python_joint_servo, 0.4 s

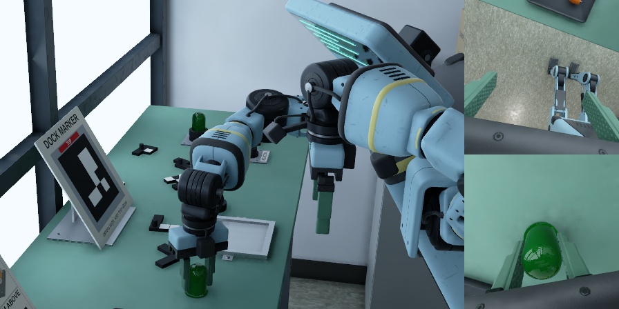R joints 123 -1 -103 72 -84 78 -47, 528 62 26, 1 0 -100, -87 -50 -2, 40. L joints 30 122 38 127 137 -95 51, 309 302 320, 0 0 -100, 0 -100 0, 110. Torso joints 357. Base. Camera 400 1411 849, 4 -93 -37, -100 -6 3
right.servo_j([2.147, -0.017, -1.803, 1.263, -1.472, 1.354, -0.827])
right.gripper.move(0.040)
left.servo_j([0.519, 2.132, 0.659, 2.215, 2.391, -1.654, 0.883])
left.gripper.move(0.110)
torso.move(0.357)
base.move(0.000, 0.000, 0.000)

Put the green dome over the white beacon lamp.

right.servo_j([2.239, 0.032, -1.738, 1.320, -1.413, 1.439, -0.825])
right.gripper.move(0.030)
